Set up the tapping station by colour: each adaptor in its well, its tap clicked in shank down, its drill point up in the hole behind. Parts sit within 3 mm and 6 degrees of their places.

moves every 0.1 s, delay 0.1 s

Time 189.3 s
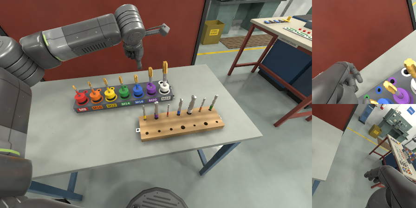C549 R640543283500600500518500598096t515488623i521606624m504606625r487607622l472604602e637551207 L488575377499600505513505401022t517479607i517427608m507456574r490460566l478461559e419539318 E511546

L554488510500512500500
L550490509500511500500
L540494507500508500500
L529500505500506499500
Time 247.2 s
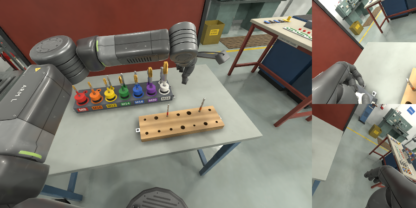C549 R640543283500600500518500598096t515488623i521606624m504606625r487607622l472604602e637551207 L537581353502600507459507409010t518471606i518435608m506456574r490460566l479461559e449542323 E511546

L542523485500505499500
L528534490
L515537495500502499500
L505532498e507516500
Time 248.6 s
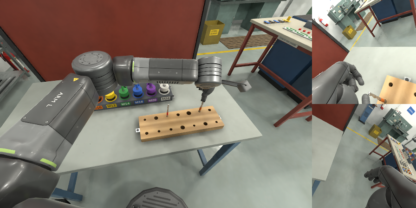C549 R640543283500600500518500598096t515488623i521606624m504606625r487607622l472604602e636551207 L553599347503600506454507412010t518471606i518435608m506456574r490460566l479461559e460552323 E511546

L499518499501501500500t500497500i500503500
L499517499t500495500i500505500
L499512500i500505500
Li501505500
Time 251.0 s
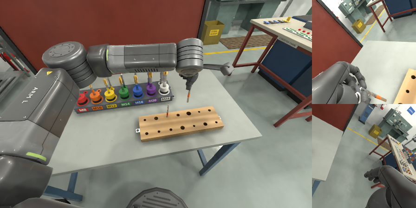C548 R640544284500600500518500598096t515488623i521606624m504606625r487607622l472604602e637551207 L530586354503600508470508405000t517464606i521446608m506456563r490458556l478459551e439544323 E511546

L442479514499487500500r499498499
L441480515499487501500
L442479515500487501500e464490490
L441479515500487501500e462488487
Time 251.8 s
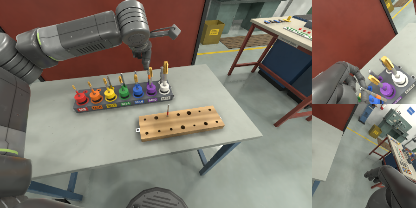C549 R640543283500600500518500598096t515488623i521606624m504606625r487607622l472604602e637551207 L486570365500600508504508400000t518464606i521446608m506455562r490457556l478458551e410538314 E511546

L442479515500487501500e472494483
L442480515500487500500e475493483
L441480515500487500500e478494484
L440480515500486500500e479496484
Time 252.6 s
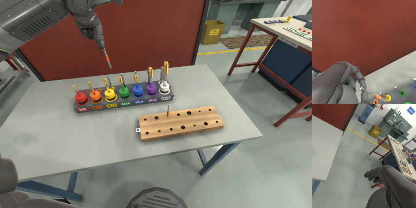C549 R640543283500600500518500598096t515488623i521606624m504606625r487607622l472604602e637551207 L442555376497600507538507408000t518464606i521446608m506455562r490457556l478458551e394535302 E511546

L447490513500488500500
L455503511500490500500
L467520508500492500500
L480535506t503492496
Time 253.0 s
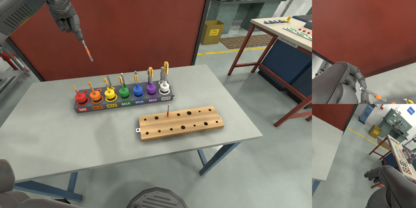C549 R640543283500600500518500598096t515488623i521606624m504606625r487607622l472604602e637551207 L423553381496600506551507414000t518464606i521446608m506455562r490457556l478458551e391536300 E511546

L490546503501498501500e489517493
L496550501e490516492
L499550500e492514494
L500551499
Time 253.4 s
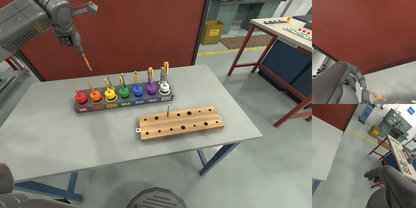C549 R640543283500600500518500598096t515488623i521606624m504606625r487607622l472604602e637551207 L420570382495600507553508416000t519465606i521446608m506455562r490457556l478458551e387543297 E511546

L500549500
L500548500
L499540500
L499528499
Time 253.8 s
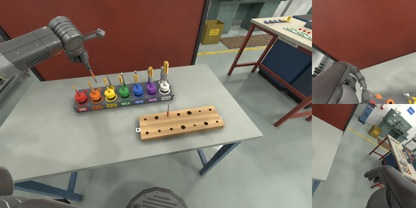C549 R640542283500600500518500598096t515488623i521606624m504606625r487607622l472604602e637551207 L420588382495600506553508416000t519465606i521446608m506455562r490457556l478458551e385549296 E511546

L500515499
L500506500
L500501500
hold
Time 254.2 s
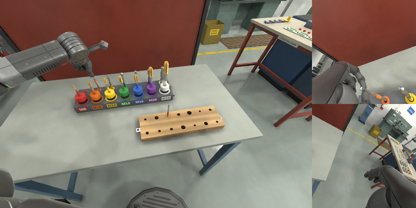C549 R640542283500600500518500598096t515488623i521606624m504606625r487607622l472604602e637551207 L420594382495600507553508416000t519465606i521446608m506455562r490457556l478458551e385550296 E511546

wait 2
L497502500
L495504499
L494506499
L496507499
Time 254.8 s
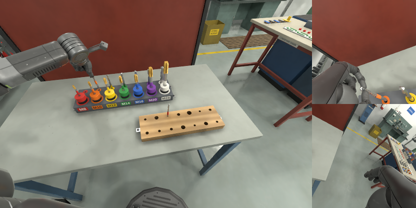C549 R640542283500600500518500598096t515488623i521606624m504606625r487607622l472604602e637551207 L419595382495600507553508416000t519465606i521446608m506455562r490457556l478458551e384551295 E511546

L498508500
L500510501
L501514501499500502500
L502518501498500503500
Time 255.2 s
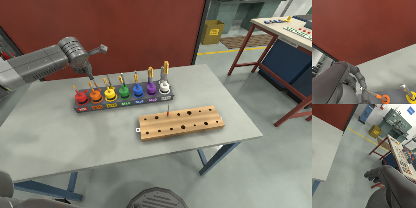C549 R640542283500600500518500598096t515488623i521606624m504606625r487607622l472604602e637551207 L418599382495600507553508416000t519465606i521446608m506455562r490457556l478458551e385552295 E511546

L503518501498500503500
L503513502499500503500
L501507501
Le502497502
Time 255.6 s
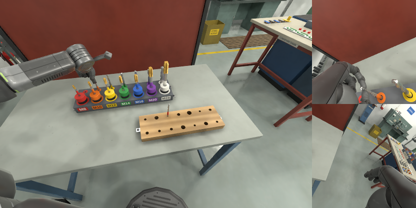C549 R640542283500600500518500598096t515488623i521606624m504606625r487607622l472604602e637551207 L419605382491599504553508416000t519465606i521446608m506455562r490457556l478458551e387554297 E511546

hold
hold
hold
hold
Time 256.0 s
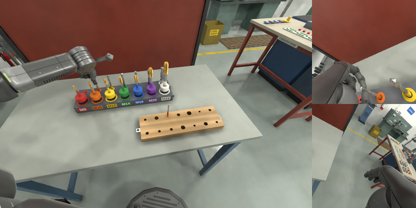C549 R640543283500600500518500598096t515488623i521606624m504606625r487607622l472604602e637551207 L419606382491599504553509416000t519465606i521446608m506455562r490457556l478458551e387553298 E511546

L500500500t501494497i500506496
L500499500t500498499i499502499
Lt500501500i500499500
L499498500t500501500
L499493500t500502500i500498500
L499486500t500503500i500498500
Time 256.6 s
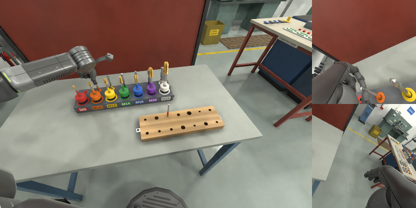C549 R640543283500600500518500598096t515488623i521606624m504606625r487607622l472604602e637551207 L419605382491599504553509416001t519466606i521445608m506455562r490457556l478458551e387553297 E511546

L500472500t500506500i500493500m500500502r500501501l500501501
L502461499t499502500i499495500m500501506
L510454495500502499500t499503500i498494499m500502507r500502506l501502505
L520458491500505499500t499500500m500501507r500501504l501501504
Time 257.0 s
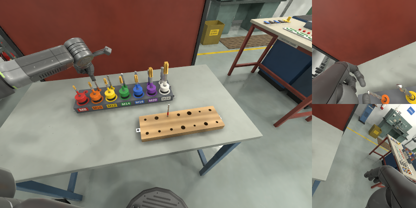C549 R640543283500600500518500598096t515488623i521606624m504606625r487607622l472604602e637551207 L420594382491599505553509416008t519470606i520439608m506456566r490458557l478459552e387549297 E511546

L534471485500508499500t499500500m500500506r500501507e504489504
L545485480499510500500i499499500l500500502e506492506
L553497476499512500500r500501504e508495508
L556501475500513499500m500500501r500500502l500500502e512497511
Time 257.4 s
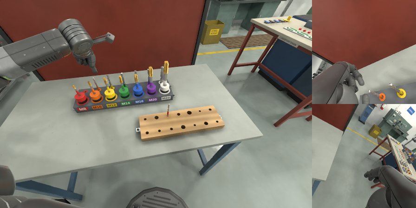C549 R640542283500600500518500598096t515488623i521606624m504606625r487607622l472604602e637550207 L433584376492600505544508410009t518471606i518436607m506457573r490459564l478461556e389545299 E511546

L557505474500513498500
L556506474499513498500r500500501l501500502
L557505475499513499500
L557505475500513499500e522498518
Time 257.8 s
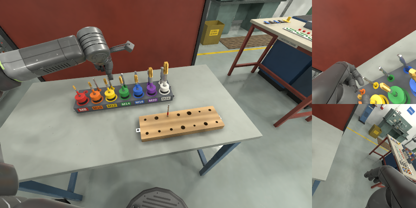C549 R640543283500600500518500598096t515488623i521606624m504606625r487607622l472604602e637551207 L455586366495600506527508404009t518471606i518436607m506457574r490460566l478461558e395547305 E511546

L557505475500513499500l500500501
L557504474500513498500
L557505474499514498500
L556505474499514499500e533499519
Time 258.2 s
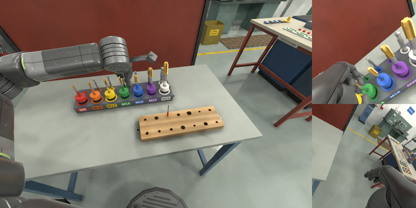C549 R640543283500600500518500598096t515488623i521606624m504606625r487607622l472604602e637551207 L477588356497600507511508401009t518471606i518436607m506457574r490460566l478461559e405546312 E511546

L556505474500513499500
L555504475500513499500
L553505476500512498500
L549506478500512498500e538503513
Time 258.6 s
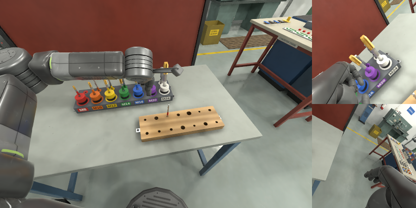C549 R640543283500600500518500598096t515488623i521606624m504606625r487607622l472604602e637551207 L499591347499600507493507400009t518471606i518436607m506457574r490460566l478461559e420547319 E511546

L538514482500509499500e532504509
L525522488500506499500
L512522494500503499500
L503520497
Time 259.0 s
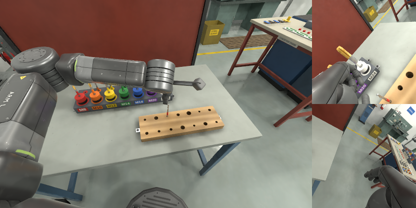C548 R640543283500600500518500598096t515488623i521606624m504606625r487607622l472604602e636551207 L513597340501600507482507402009t518471606i518436607m506457574r490460566l478461559e429551322 E511546

L499510500
hold
hold
hold
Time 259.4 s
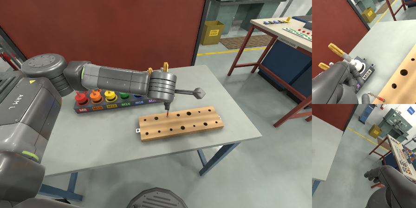C548 R640544283500600500518500598096t515488623i521606624m504606625r487607622l472604602e637551207 L514601340501600507482507402009t518471606i518436607m506457574r490460566l478461559e429552322 E511546

L499502500
L498507500
L498514500
L498519500t500497500i500502500
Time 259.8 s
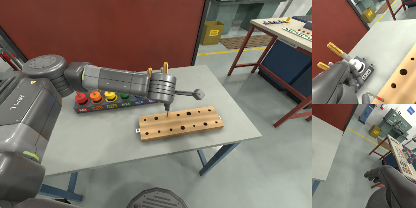C548 R640544283500600500518500598096t515488623i521606624m504606625r487607622l472604602e637551207 L513604340501600507482507402009t518471606i518436607m506457574r490460566l478461559e429554322 E511546

L499517500t500495500i500505500
L499512500
L499506500i501505500
Li501505500
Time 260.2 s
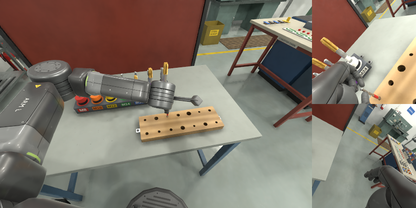C548 R640544283500600500518500598096t515488623i521606624m504606625r487607622l472604602e637551207 L513609340501600507482507402002t518466606i518440608m506457574r490460566l478461559e429557322 E511546

Lt500499500i501505500
Lt500498500i500505500
Lt500497500i500505500
Lt500501500i500501500
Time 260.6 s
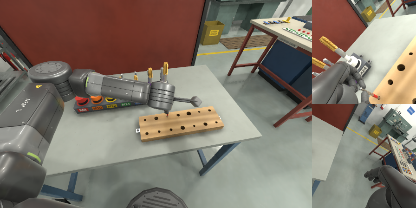C548 R640544283500600500518500598096t515488623i521606624m504606625r487607622l472604602e637551207 L513609340501600507482507402000t517465607i519446608m506457574r490460566l478461559e429557322 E511546

Lt500499498i500502498r500500499l501500499
Lt501496497i501504497m500500497r500500497l501500497
Lt501494497i501505497
L499496500m500500497r500500497l501500497
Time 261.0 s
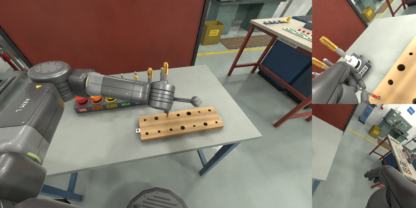C548 R640544283500600500518500598096t515488623i521606624m504606625r487607622l472604602e637551207 L513609340501600507482507402000t518464605i519447607m506457572r490460564l479461557e429557322 E511546

L499490500t500494498i501506497m500500497r500500497l501500498
L499479500m500500497l500500498e501486501
L499468500m500500497r500500497l500500498e501480501
L493465500m500500497l500500498e496480499
